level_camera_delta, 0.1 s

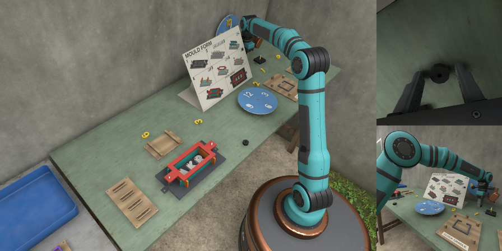R 349 892 1437, 0 100 0, -51 0 86, 47. Camera 910, 1 72 69, 100 -1 0

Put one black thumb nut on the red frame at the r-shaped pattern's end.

R500503500
